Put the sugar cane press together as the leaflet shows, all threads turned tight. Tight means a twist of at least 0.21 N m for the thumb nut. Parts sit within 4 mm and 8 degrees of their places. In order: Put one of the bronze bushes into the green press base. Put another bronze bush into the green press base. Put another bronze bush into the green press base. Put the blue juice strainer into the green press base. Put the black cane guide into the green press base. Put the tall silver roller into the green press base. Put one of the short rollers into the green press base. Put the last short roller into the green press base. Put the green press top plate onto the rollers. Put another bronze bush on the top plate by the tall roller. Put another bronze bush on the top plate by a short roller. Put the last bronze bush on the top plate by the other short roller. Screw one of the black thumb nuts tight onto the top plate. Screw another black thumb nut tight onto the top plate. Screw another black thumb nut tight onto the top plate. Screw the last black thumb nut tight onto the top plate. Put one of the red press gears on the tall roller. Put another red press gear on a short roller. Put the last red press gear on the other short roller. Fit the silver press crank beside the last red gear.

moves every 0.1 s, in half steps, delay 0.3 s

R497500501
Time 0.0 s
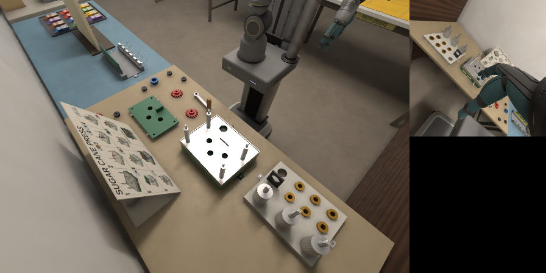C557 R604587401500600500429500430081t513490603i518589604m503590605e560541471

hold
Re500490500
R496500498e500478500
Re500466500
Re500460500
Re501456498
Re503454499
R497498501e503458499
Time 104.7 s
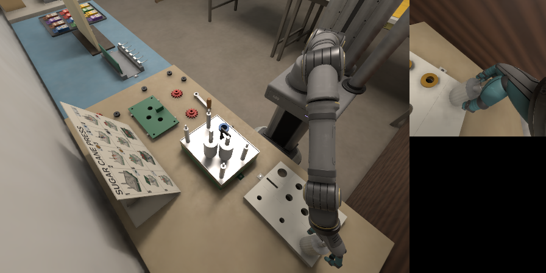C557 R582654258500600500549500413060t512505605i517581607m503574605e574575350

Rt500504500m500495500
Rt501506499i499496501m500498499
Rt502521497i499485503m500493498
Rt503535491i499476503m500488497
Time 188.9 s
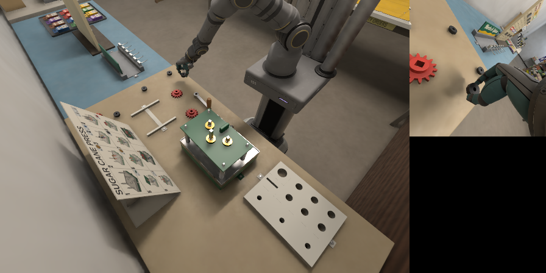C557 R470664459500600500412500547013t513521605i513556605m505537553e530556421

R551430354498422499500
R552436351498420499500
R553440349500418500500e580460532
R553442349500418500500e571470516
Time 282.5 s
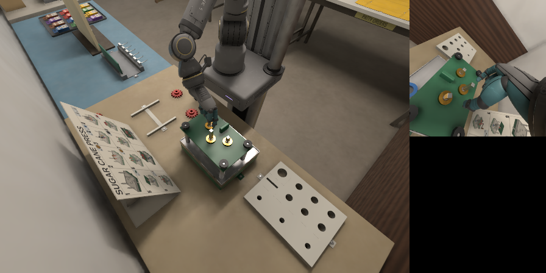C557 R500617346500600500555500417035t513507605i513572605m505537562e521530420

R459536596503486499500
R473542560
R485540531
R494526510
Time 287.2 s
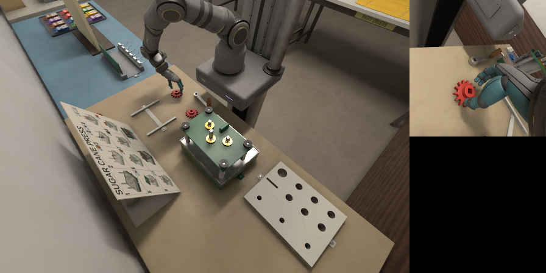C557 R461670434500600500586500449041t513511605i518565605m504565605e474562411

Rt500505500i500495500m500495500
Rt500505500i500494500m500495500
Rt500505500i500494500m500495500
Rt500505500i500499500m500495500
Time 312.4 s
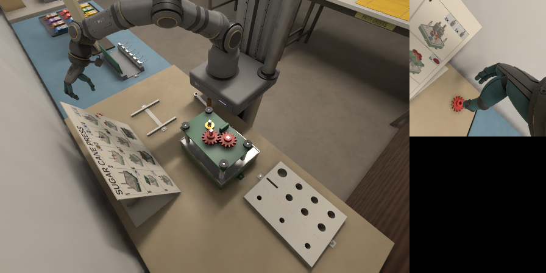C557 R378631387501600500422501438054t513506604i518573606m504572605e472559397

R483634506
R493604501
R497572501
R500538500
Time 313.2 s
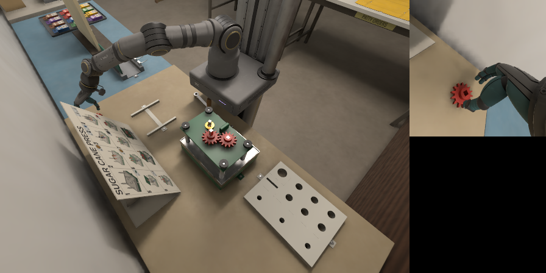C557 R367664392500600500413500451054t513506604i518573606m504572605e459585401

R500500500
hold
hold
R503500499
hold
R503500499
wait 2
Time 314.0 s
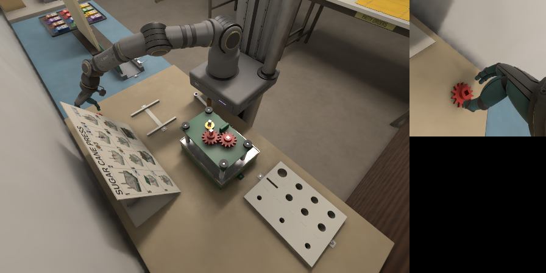C557 R367665392500600500413500451054t513506604i518573606m504572605e459585401

R500486500
R500468500
R503434499
R510404497500498500500
R528380490500490500500
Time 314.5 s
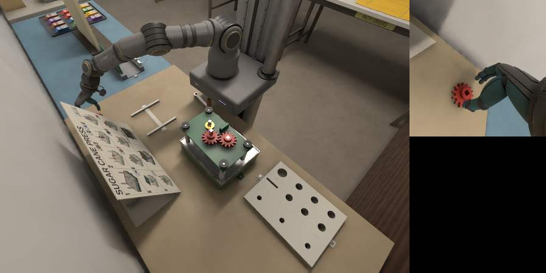C557 R367664391500600500413500451054t513506604i518573606m504572605e459585401

R551372480500482500500
R584382469500470500500
R610400458501460498500
R631422450501452498500
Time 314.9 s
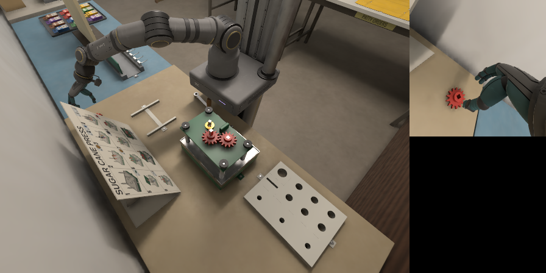C557 R369648391500600500414500448054t513506604i518573606m504572605e462576399

R641440445501448498500
R646454443501446498500
R649462442501446498500
R651468443499444497500
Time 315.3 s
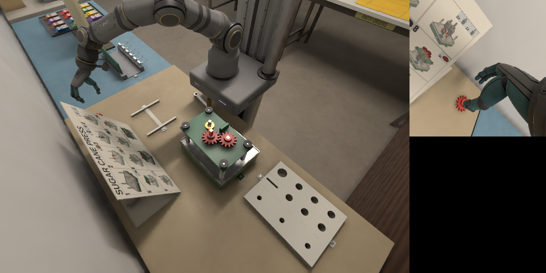C557 R387632384499600500428500431054t513506604i518573606m504572605e474558396

R651474443499444497500
R653478443501444498500
R652480441501444498500
R652480441501444498500
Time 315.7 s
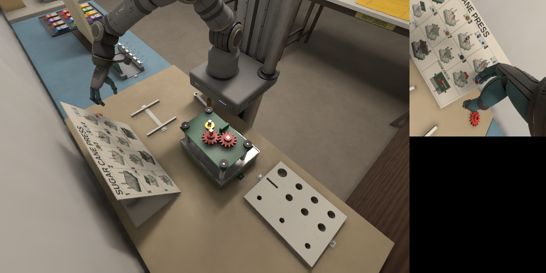C557 R411626375499600500452500412054t513506604i518573606m504572605e489543398

R652482441501444498500
R652484441501442498500
R652484441501442498500
R652486441501444498500
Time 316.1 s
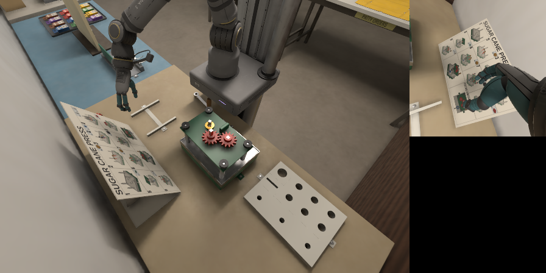C557 R436622365499600500481500402054t513506604i518573606m504572605e502535406

R652486441501444498500
R651488443501444498500
R651490443501444498500
R651490443498444499500
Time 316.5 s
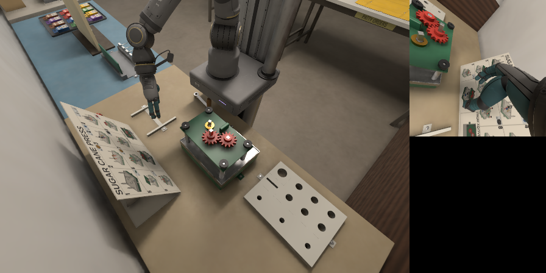C557 R462620355500600500513500401054t513506604i518573606m504572605e510530415

R651492443498444499500
R649494442498444499500
R646498443501446498500
R633506449501452498500
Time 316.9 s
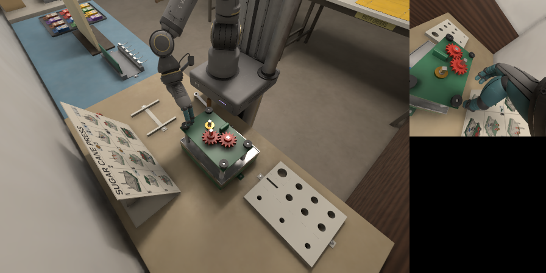C557 R487618346499600500544501410054t513506604i518573606m504572605e513529420

R612512457501458498500
R577522471499472497500
R544526483498484499500
R518520492
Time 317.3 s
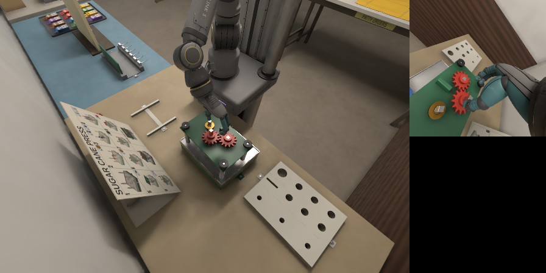C557 R511618337499600501569501427054t513506604i518573606m504572605e515530416

hold
hold
R497500501
hold
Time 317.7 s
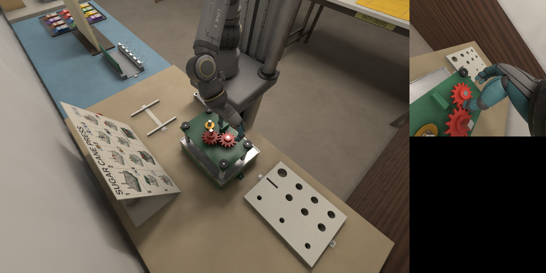C557 R519622334499600500576500435054t513506604i518573606m504572605e517531410

hold
hold
hold
R496498500
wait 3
R497510501t500504500i500499499m500497500
R499520502501498498500t500506500i500497499m500495500
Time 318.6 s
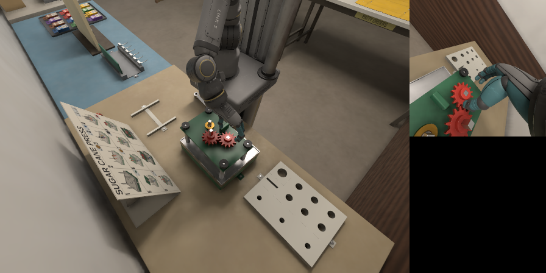C557 R519622334500600500576500435054t513506604i518573606m504572605e517531410

R499532502t500506500i500496500
R499538502t500505500i500494500m500495500
R499534502500500500500t500504500m500495500
R499530502t500504500i500495500m500495500
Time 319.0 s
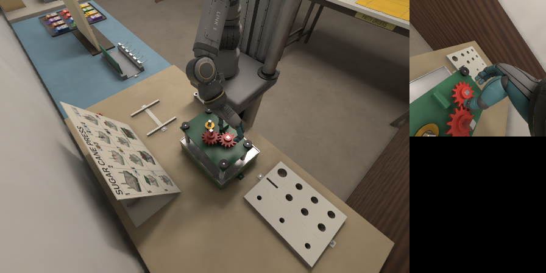C557 R519624334500600500576500435047t513510604i518570605m504569605e517531409

R497518501t500504500i500495500m500495500
R497510501t500504500m500495500
R497504501t500504500i500495500m500495500
Ri500496500m500495500
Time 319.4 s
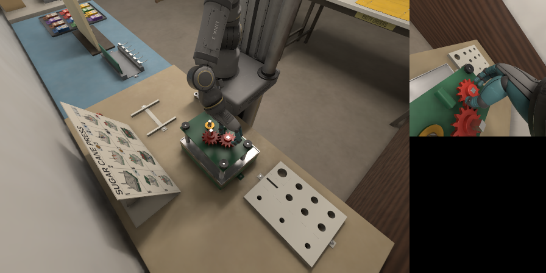C557 R519630334500600500576500435036t513515604i518564605m504563605e517532406

Rt500504500i500496500m500495500
Rt500504500i500496500m500495500
Rt500504500i500496500m499500500
Rt499500500i499500500m500499500
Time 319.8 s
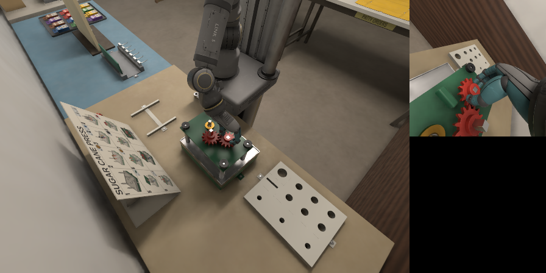C557 R519631334500600500576500435027t513519604i518559605m504557605e517533405

Rt500506499i499497499m500497499
Rt501513497i499492498m500494498
Rt501518495i500489497m500492497
Rt501516495
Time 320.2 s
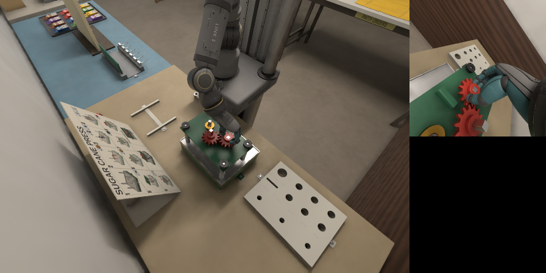C557 R519630334500600500576500435024t513520605i518557605m503557606e517533405

Rt501514496
Rt500511497i499492498m501493498
R497500501500502500500
R497500501500506500500
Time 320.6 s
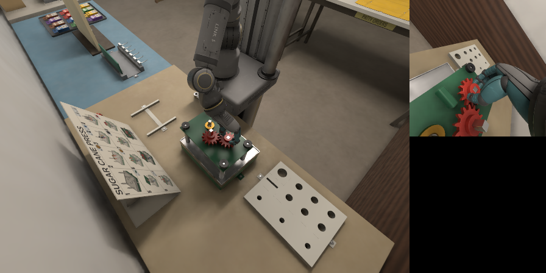C557 R519631334500600500576500435021t513522604i518556605m503556605e517533405

R497500501500508500500
R497500501500510500500t501513497i500491498
R497500501501510498500t501515496i500490497m500492498
R497500501501510498500t501514497i500491498m500493498
R497500501500508500500t501512497i499493498
R497500501502506501500t501514497i499492498
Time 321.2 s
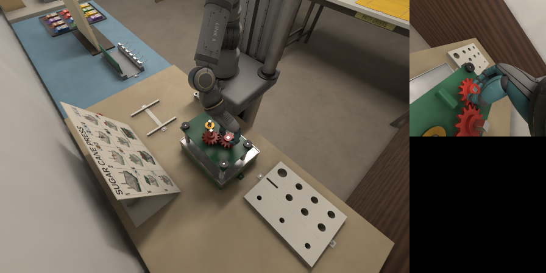C557 R519631334500600500574500432022t513522604i518556605m504556605e517532405

Rt501516495i499491497
Rt501517495i499489497m500492497
R497500501500500500500
hold
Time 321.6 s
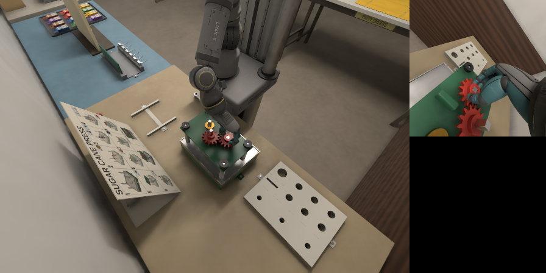C557 R519631334500600500570500429021t513522605i518556605m503556606e517532406

hold
R497500501500502500500
R497500501500504500500
R498500499500506500500
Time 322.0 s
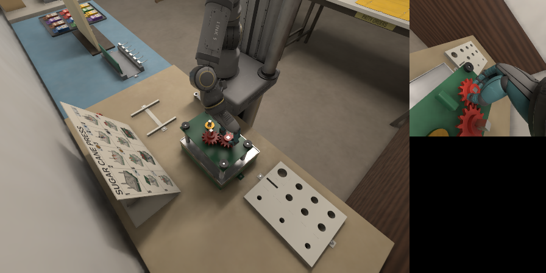C557 R519631334500600501570500428021t513522604i517555605m503556605e517532406

hold
hold
R497500501
Rt501514496i500491497m501493498
Rt500512497i500493498m501494498
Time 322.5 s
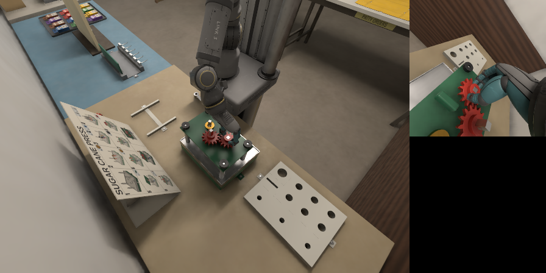C557 R519631334500600501568500427021t513522604i517555605m503556605e517532407

hold
Rt501514496i499492498
R497500501500502500500t500507498i500496499m500497499
R497498501t500501500i500499500m500499500
Rt500499500i500501500m500501500
Rt500499500i500502500m500502500
R497498501501502498500t500498500i500502500m500502500
Rt500497500i500502500m500502500
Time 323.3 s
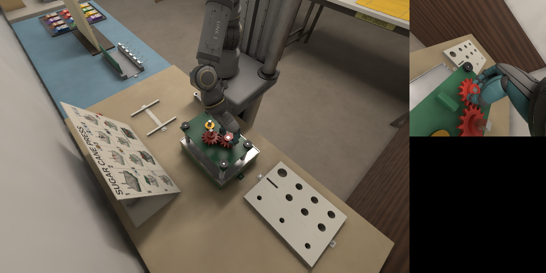C557 R519630334500600500567500426023t513521604i518556605m503556606e517532407

R498488499500502500500t500492500i500508500m500508500
R498474499t500488500i500513500m500513500
R492454503500504500500
R482436508500508500500
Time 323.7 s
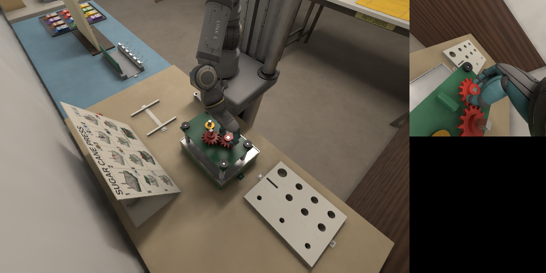C557 R519630334501600501567500425029t513518605i518559606m503559606e517532407

R454432518500516500500
R418444531500528500500
R382466545500542500500
R361484554500552500500
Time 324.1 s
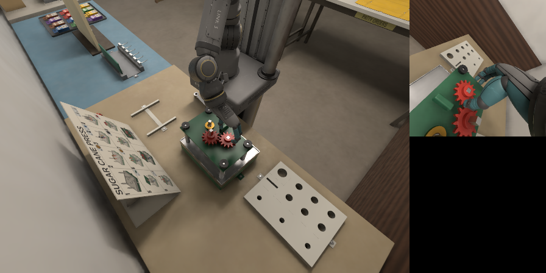C557 R518623335500600501565500424051t512508605i518571606m503571606e517530412

R348496559500556500500
R343504561502558501500
R339510562502558501500
R341512561502558501500
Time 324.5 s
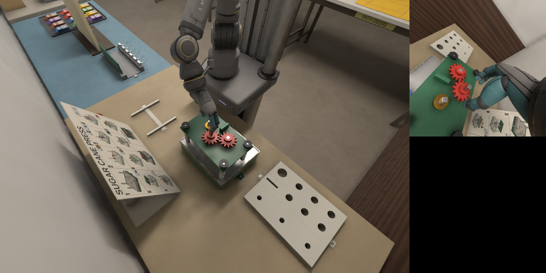C557 R499617341501600500545500411052t512507605i518572606m503572606e515529422

R341514561500558500500
R341516561499558502500
R341518561501558503500
R341520561501558503500e464516434
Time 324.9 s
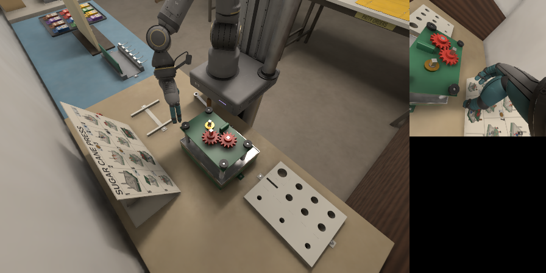C557 R473618351501600500513500401052t512507605i518572606m503572606e513529423

R341522561502558501500
R341522561501558503500
R341524561501558503500
R341526561499558502500
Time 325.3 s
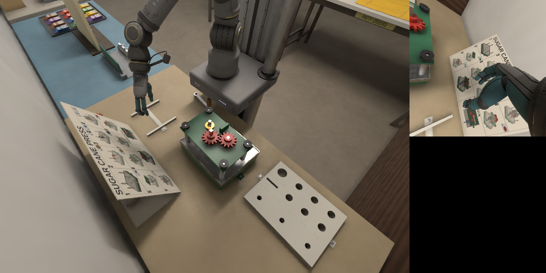C557 R447621361501600500480500402052t512507605i518572606m503572606e508530416

R342530559499558502500
R342532559499558502500
R345536558501558503500
R345540556501558503500
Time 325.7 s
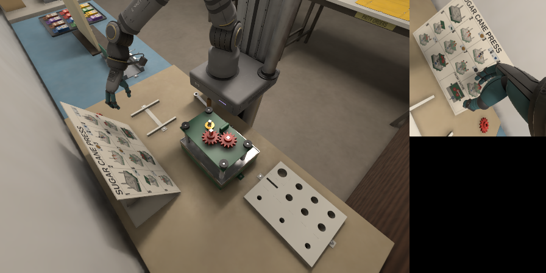C557 R420625371501600500449501414052t512507605i518572606m503572606e499536403

R348550555501556503500
R351558554499554502500
R363576550499550502500
R379596543499546502500
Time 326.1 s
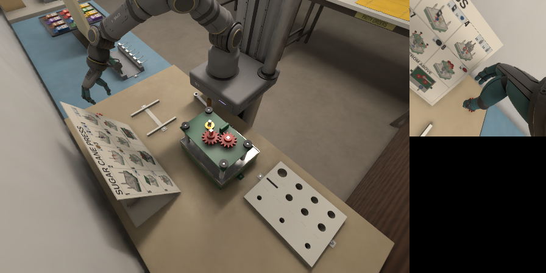C557 R395631381501600501424501435052t512507605i518572606m503572606e484548395

R407614533499536502500
R438628520498524504500
R468618509
R488594502
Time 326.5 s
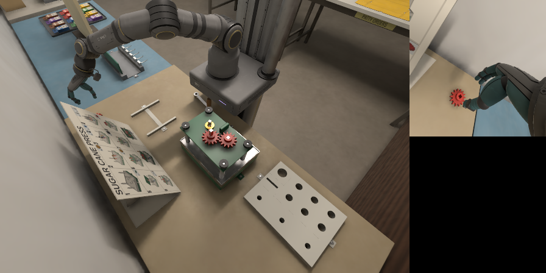C557 R372644390501600501409501459052t512507605i518572606m503572606e469567394

R497558497
R499528497
R501510498500500500500
R500502500
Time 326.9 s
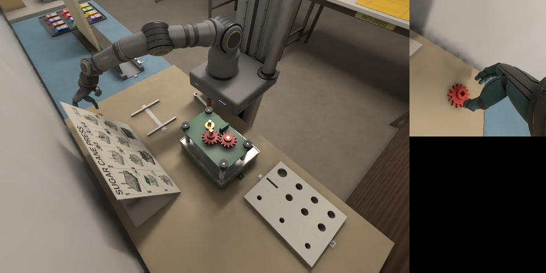C557 R366662392500600500406500467052t512507605i518572606m503572606e461582397

hold
hold
hold
hold
hold
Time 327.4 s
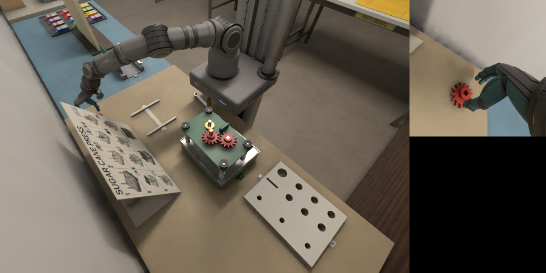C557 R366664392500600500406500467052t512507605i518572606m503572606e461585397

R503500499
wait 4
R500508500t500506500i499496500m500494500
R500520500
R498532499i500496500m500494499
R498538499t500504500i500495500m500494499
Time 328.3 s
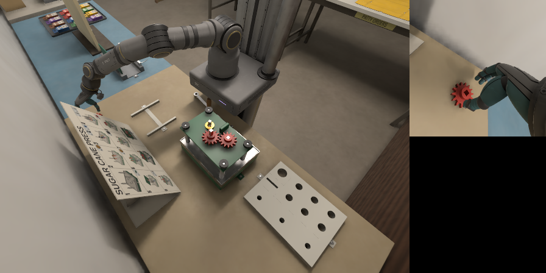C557 R367665392500600500406500467052t512507605i518572606m503572606e461584397

R498536499t500504500i500495500m500494500
R500530500t500504500i500495500m500495500
R500520500t500504500i500494500m500495500
Rt500504500i500494500m500495500
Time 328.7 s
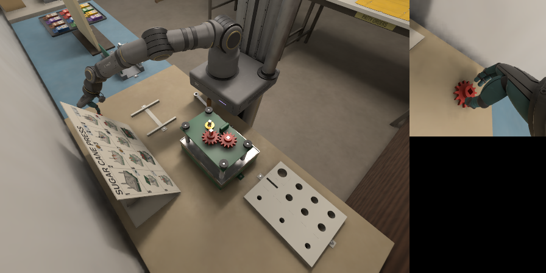C557 R366669391500600500406500467039t513513605i518566606m503563605e460587397

Rt500505500i500494500m500495500
Rt500505500i500494500m500495500
Rt500505500i500494500m500495500
Rt500501499i500498499m500499499
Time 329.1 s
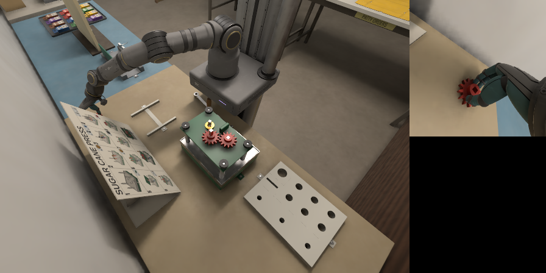C557 R366673391500600500406500467027t513518605i518559606m503557605e460590398

Rt500508498i500495498m500498498
Rt501515496i500491497m500496498
Rt502519495i499489497m500494498
hold
R500500500i499488497m501494498
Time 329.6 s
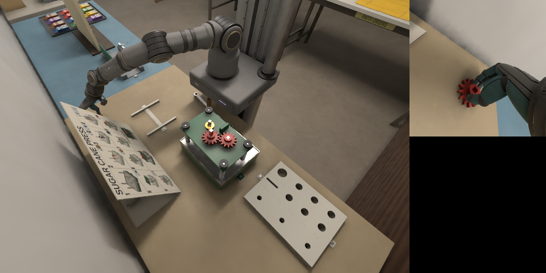C557 R366673391500600500406500467022t513520604i518555605m503555605e460590398

Ri500488496
Rt501518495
hold
R500492500
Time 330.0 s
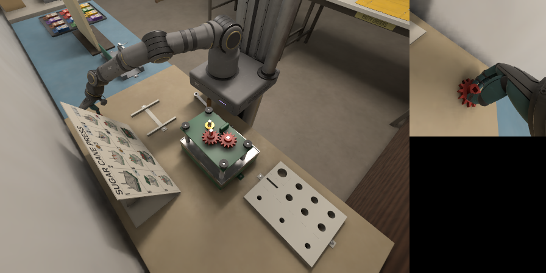C557 R366673391500600500406500467021t513521604i517555606m503555605e460590398

R500480500
R502452501
R504416500500498500500
R517386496500490500500
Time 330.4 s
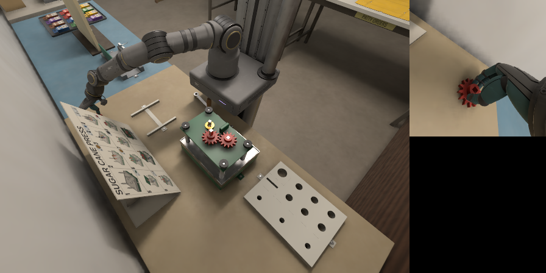C557 R366673391500600500406500467021t512521605i518554605m504555605e460590398

R537368489500480500500
R564370481500464500500
R596384472500448500500
R621404463501432498500
